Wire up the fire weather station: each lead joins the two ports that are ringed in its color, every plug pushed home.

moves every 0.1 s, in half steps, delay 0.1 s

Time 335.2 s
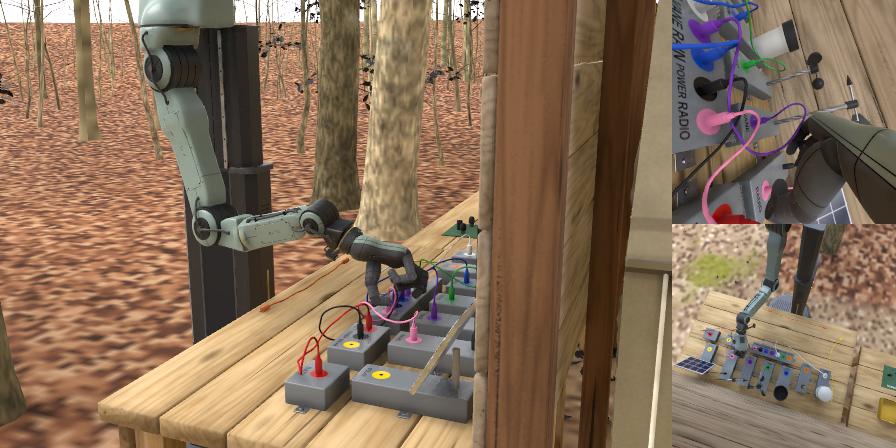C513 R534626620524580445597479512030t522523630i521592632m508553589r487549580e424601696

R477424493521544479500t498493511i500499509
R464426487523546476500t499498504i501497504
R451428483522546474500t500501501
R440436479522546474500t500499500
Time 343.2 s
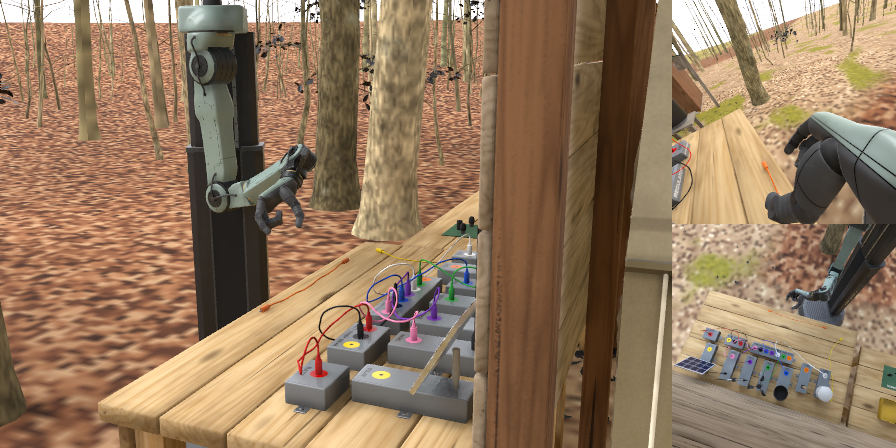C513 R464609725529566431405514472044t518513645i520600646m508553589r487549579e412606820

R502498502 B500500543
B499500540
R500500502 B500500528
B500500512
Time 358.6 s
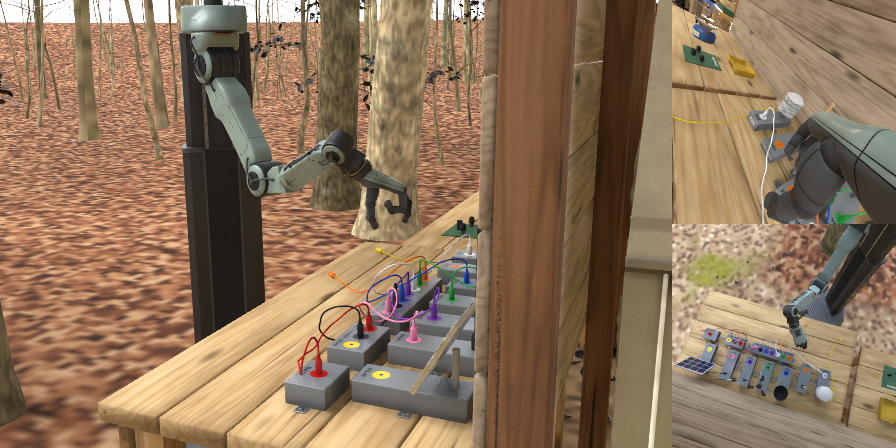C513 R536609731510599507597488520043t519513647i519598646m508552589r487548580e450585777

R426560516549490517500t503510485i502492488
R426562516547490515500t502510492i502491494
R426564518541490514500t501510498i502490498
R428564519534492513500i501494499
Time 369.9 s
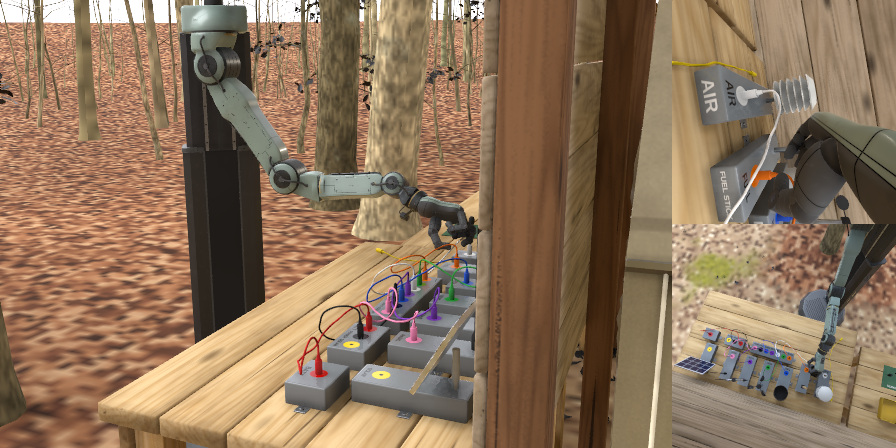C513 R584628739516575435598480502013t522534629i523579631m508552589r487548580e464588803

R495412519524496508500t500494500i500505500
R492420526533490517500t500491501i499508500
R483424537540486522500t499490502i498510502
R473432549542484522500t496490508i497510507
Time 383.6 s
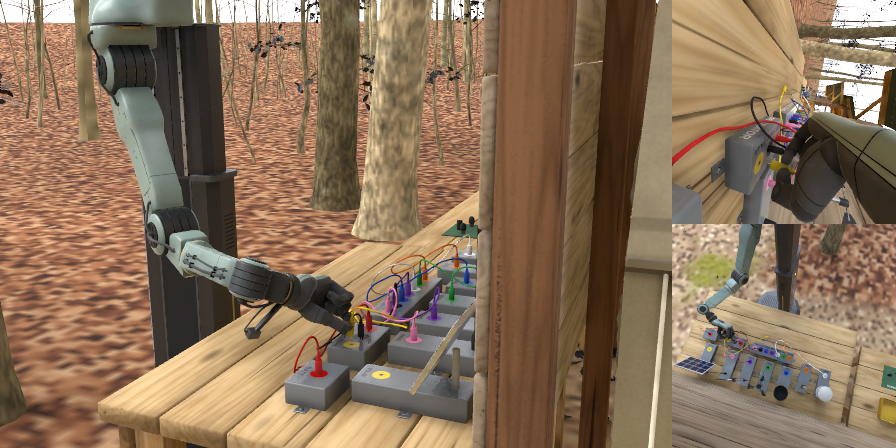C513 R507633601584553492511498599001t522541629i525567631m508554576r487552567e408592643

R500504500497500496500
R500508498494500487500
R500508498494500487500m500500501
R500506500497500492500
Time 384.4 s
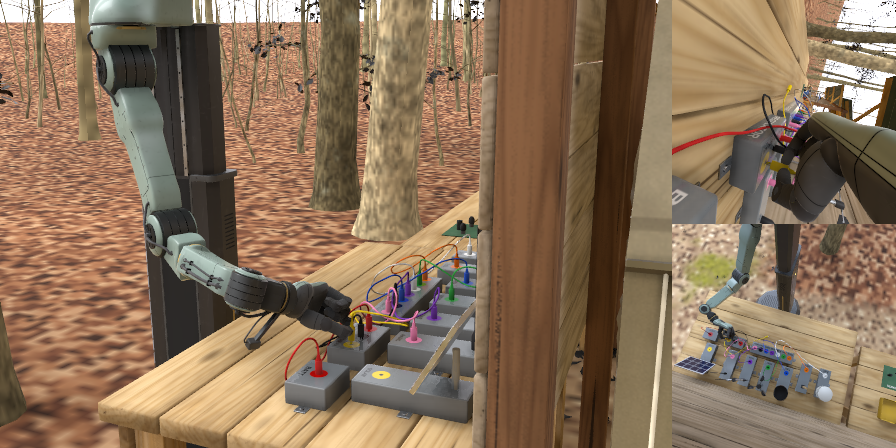C513 R507636600588546491510500599001t522541629i524567631m508554576r487552567e407593644

R500506500t501509496i502491495
Ri502490495
R500504500t501510495i502489494
Rt501511495
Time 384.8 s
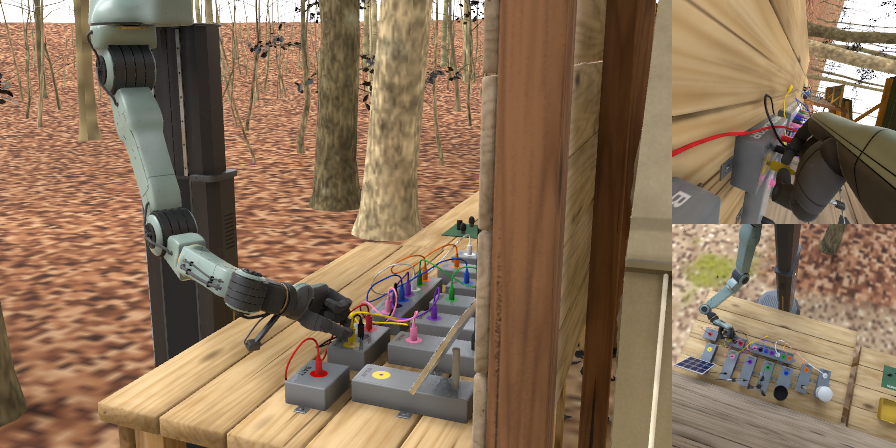C513 R507636600588546491510500599001t522541629i524567632m508554576r487552567e407593644

hold
R500504500505500505500t503517491i504483490m500499501r500500501
R502504498512500514500t504525485i506476483
R504504497518500522500t505527484i506475482
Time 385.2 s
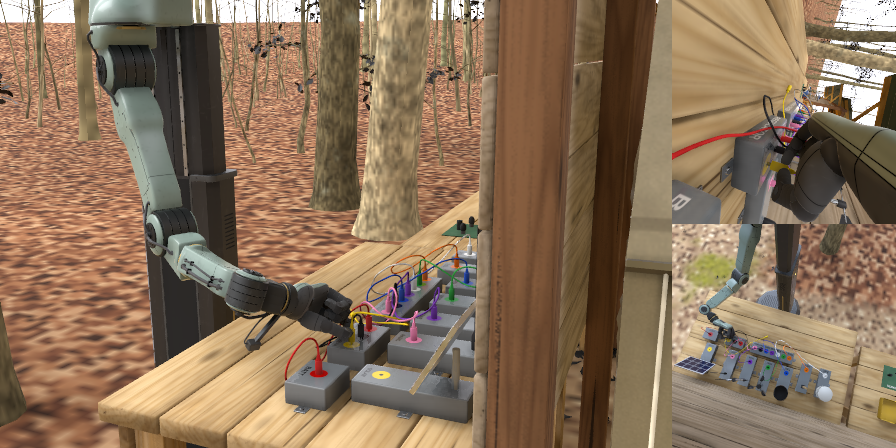C513 R507637601588548491510499599000t522541629i524567632m508554576r487552568e407592644

R502506500520500523500m500500499
R500506500520500523500i506474481r500500499
R500508502520500525500
R500510502517500520500
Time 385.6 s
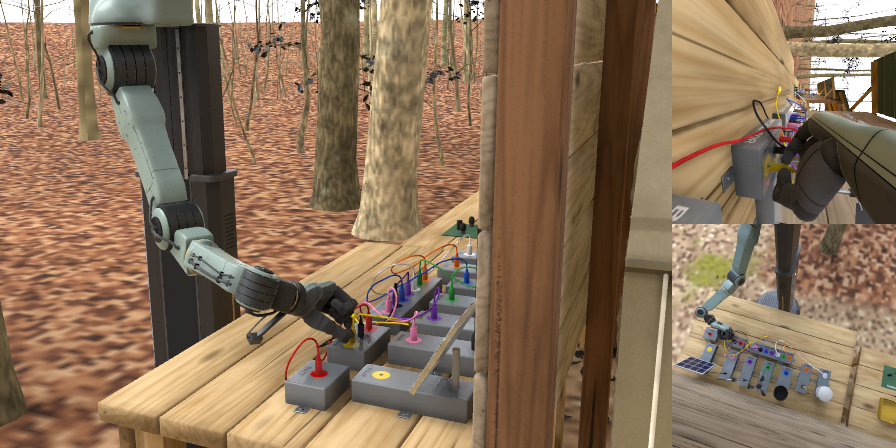C513 R507637600578563500512485598000t521542629i524567633m508554576r487552568e412588638

R499510504
R497514505
R497520505
R499524504
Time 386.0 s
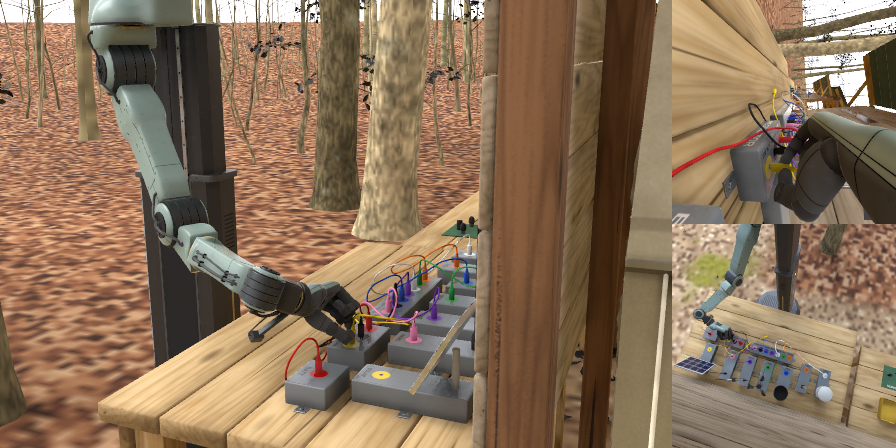C513 R507638600574567503513481597000t519542629i524567633m508554576r487552567e415584635

R499524504
R499526504
R499530504
R501532504
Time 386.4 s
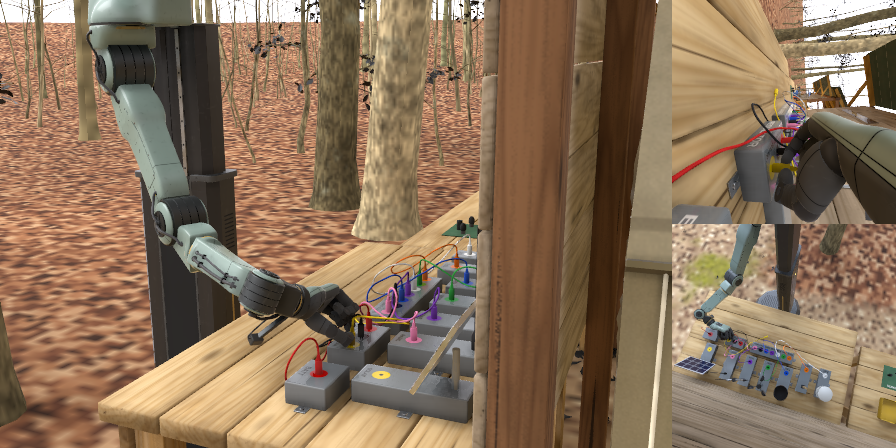C513 R507639600575567503512481597000t518543628i524568633m508554576r487552567e415584634

hold
hold
R500514502500500502500t508526485
R498504500t507518490i504481487m500500503r500499503
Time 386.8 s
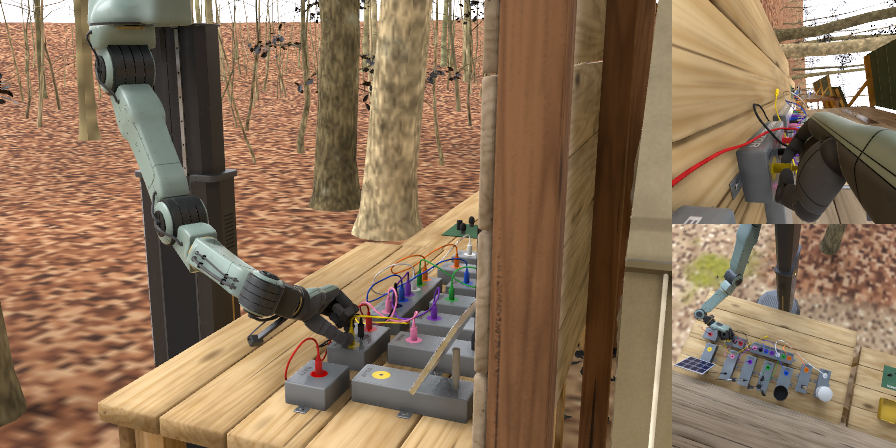C513 R507640600574567503513481597000t518543628i524568632m508554576r487552567e415584634

R500502500t505503498i501498495m500498508r500499506
R498500500t504493500i499509498m500499508r500496509
R492488501501500504500t503491501i498511499m500500507r500497508
R486470502502500510500t502491501i498511500m499501507r500499506
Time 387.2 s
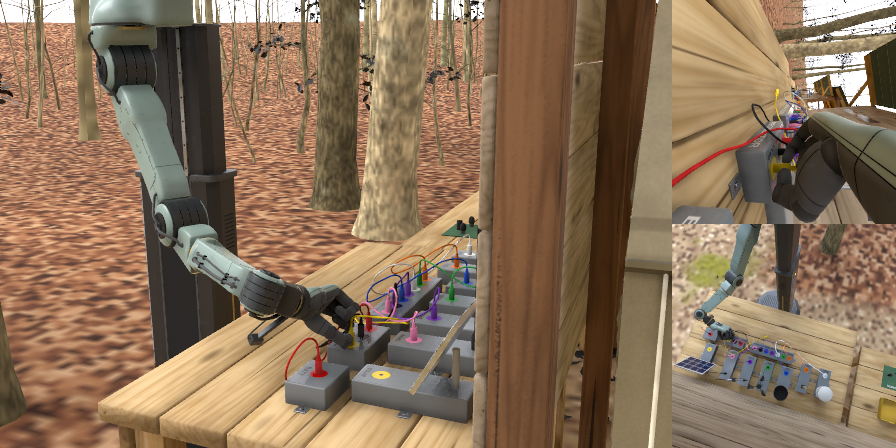C513 R506640600574568503513481597004t522539628i524572630m508552584r487548575e415585635

R484448502500500512500t501496500i499508500
R484432502500500514500
R484418502502500514500t500501500i500499500
R484410502504500514500t500497500i500501500
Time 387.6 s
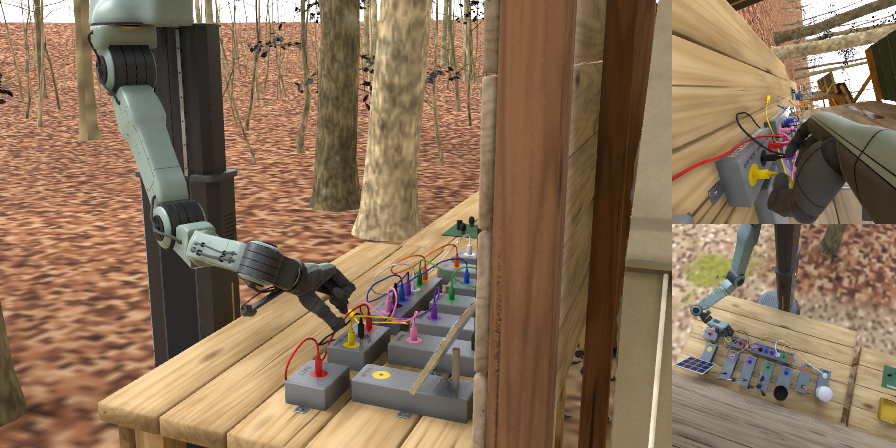C513 R502627601567575503515482597015t523533629i523582630m507553590r487548580e413587637

R485414506509510517500t499493501i499504500
R488422516516520522500t499490500i499508500
R491426532520526525500t497489505i498509505
R493428546522530527500t497489511i497510511
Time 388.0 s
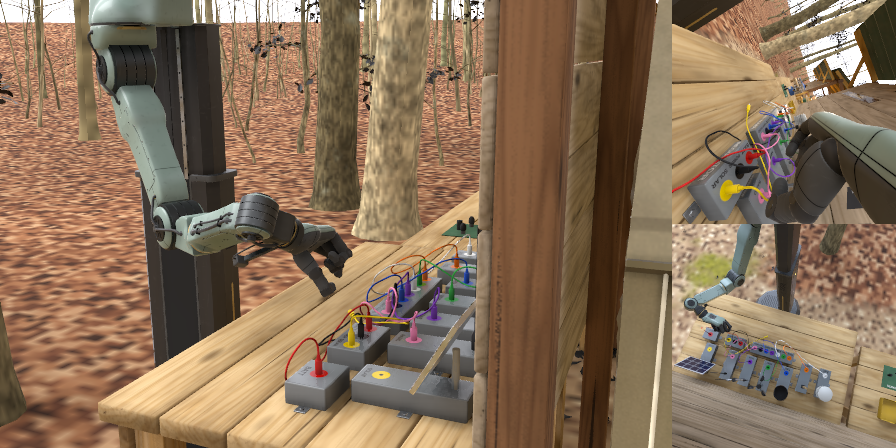C513 R499609603556583503528478593026t522525629i522588631m507553590r487548580e413587637

R495440561523532529500t496490515i498508514
R498452575525534529500i499503509
R499472585527536528500i500503505
R502492593527538528500t500500501
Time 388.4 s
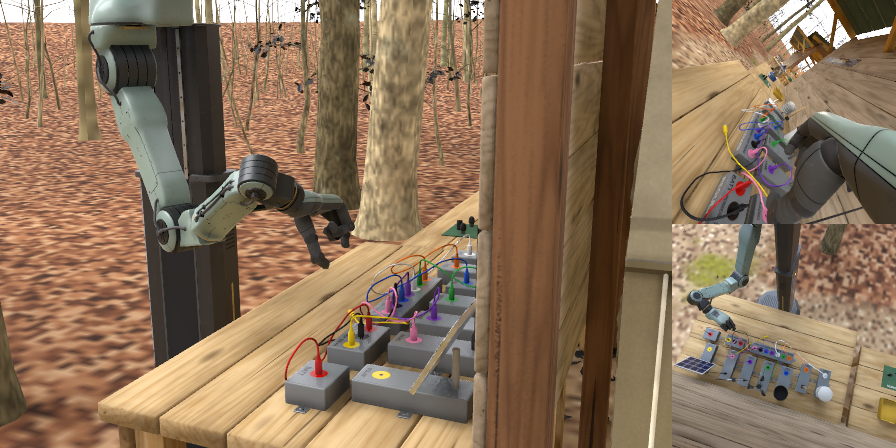C513 R497597618538592507556472578043t518513645i519598646m507553590r487548580e413590643

R505512594528538526500
R504530590528540524500t502502497i500498497
R503546585530540524500t503505490i501495491
R504558576530540522500t504509484i502492486
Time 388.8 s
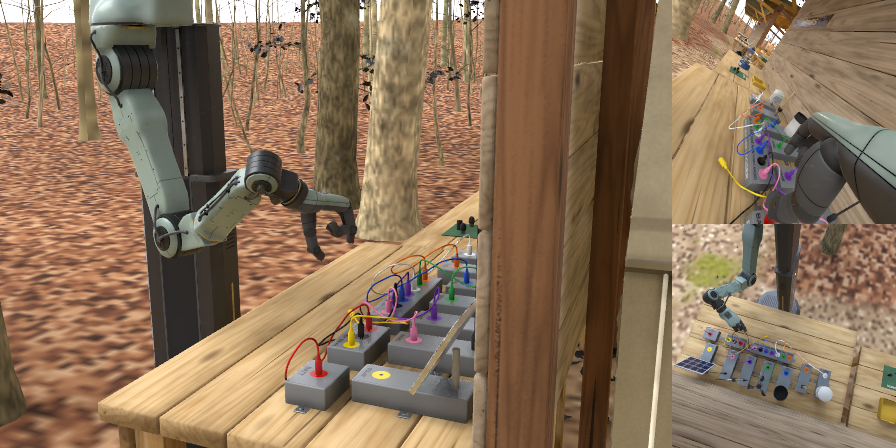C513 R498601638522596518581472551041t519515643i520598645m507553590r487548580e409597656

R505570568530542522500t502510487i502492487
R504576562529542520500t501510493i502491493
R502582554531542517500t500502498i501496498
R501588546531544515500i500496500
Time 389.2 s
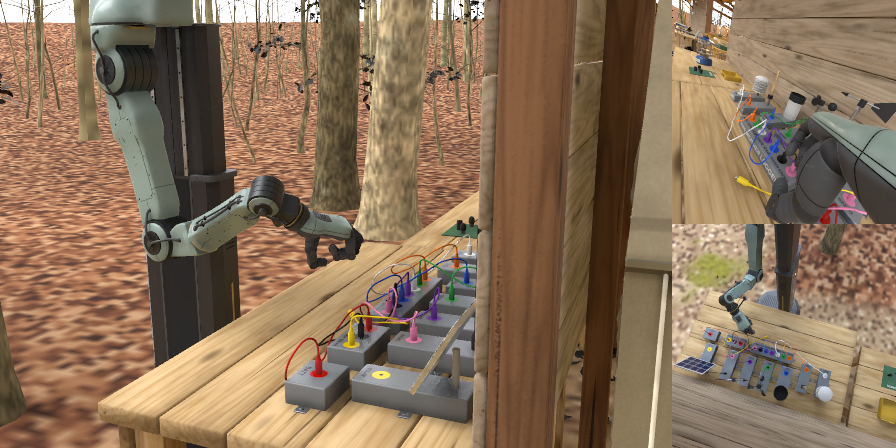C513 R499617654515593534596479516023t522528629i522586630m507553590r487548580e399603670

R500592538531544515500i500497500
R499592531530542513500t500502500
R499580516526534508500t500501500i500499500
R499562506517524503500t500503500i500497499m501500498r500500498
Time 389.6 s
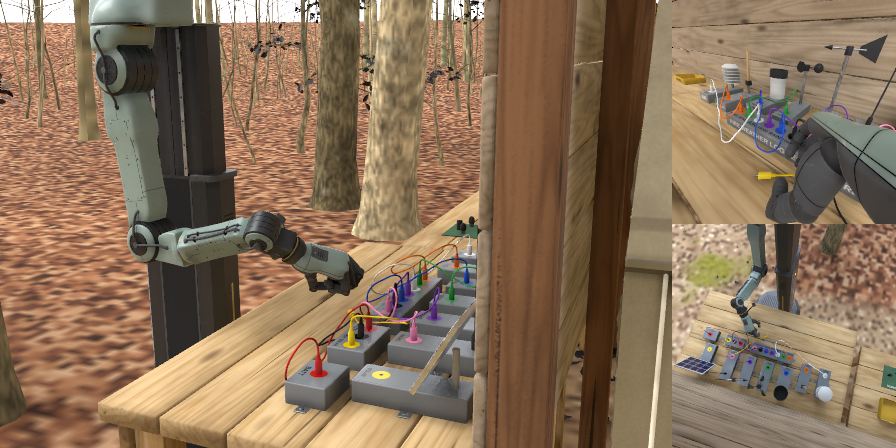C513 R499636662518585550598490481022t522527628i523583630m507553590r487548580e387605679

R500534502508512501500i500499500m501500500r500500501
R500510500t500501500i500499500r500500501
Rt500501500i500501500m500500501
Ri500501500
R500502502
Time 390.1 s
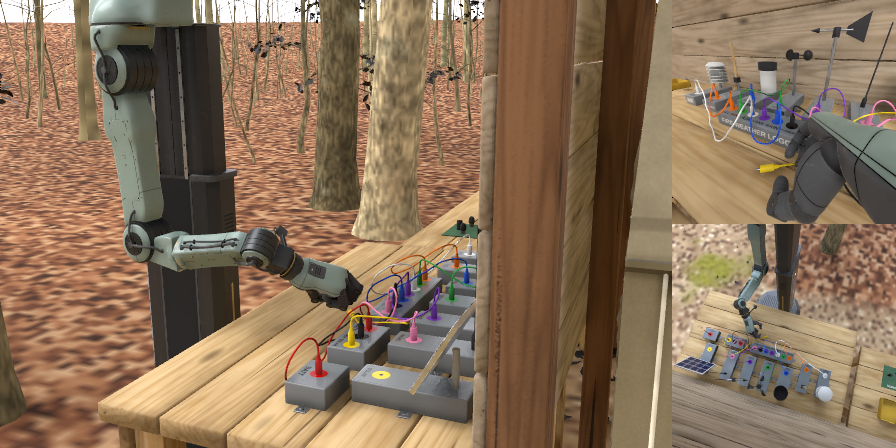C513 R499642663521582554596492473019t522529628i523582630m508553590r487548580e384606681

R507508509
R517516520
R529524532
R536532539
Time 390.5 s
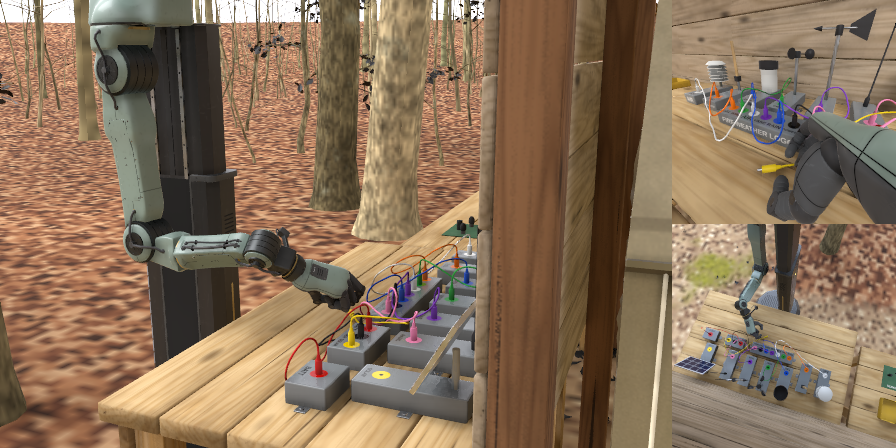C513 R501644665521582553596492473019t522530628i523583630m508553590r487548580e384606681

R530532536500498500500
R518530526
R506524515
R499520508t500501500i500499500
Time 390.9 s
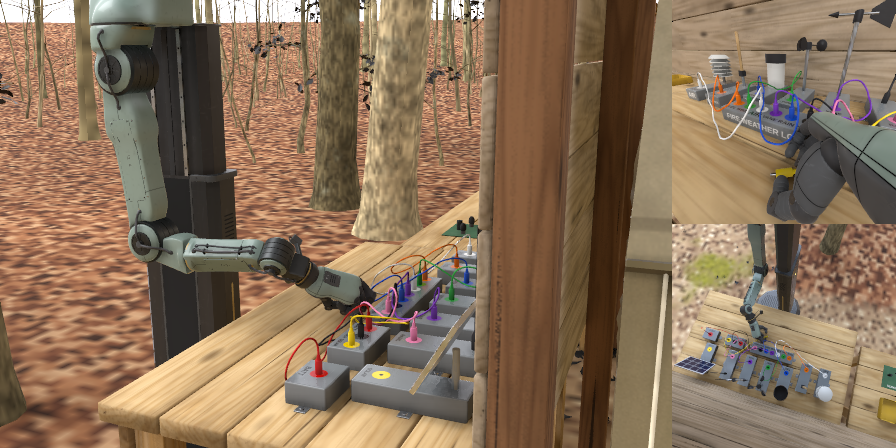C513 R507651672520582554596493475019t522530628i523583630m508553590r487548580e387605681

R494514503500494500500
R493506497500486500500t500503499i500497499m500500498r500500498
R492500489500476500500t500501500i500499500m499500500r500500499
R490500485500470500500
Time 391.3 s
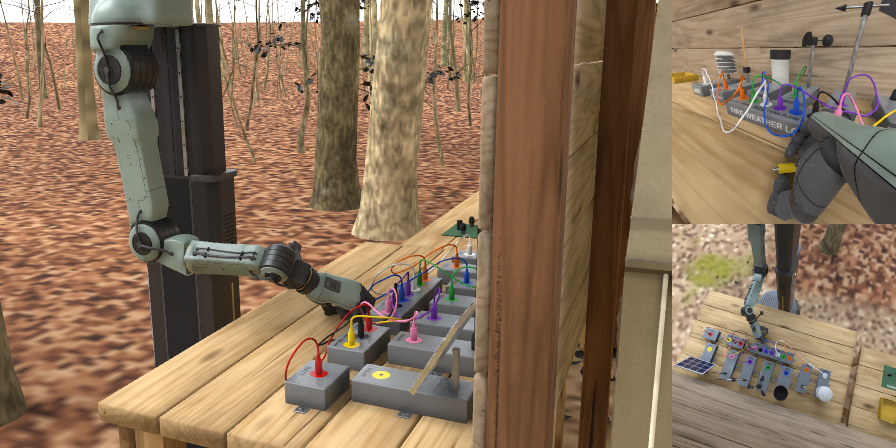C513 R507654673518582554598492479017t522531628i523581630m508553589r487548580e389605680

R488498486500466500500t500502500i500498500m500500499
R488498486500464500500t500500501i500499500m501500500r500500501
R490498489500470502500t501500500
R493500493500480502500t500503499i500497499m500500499r500500499
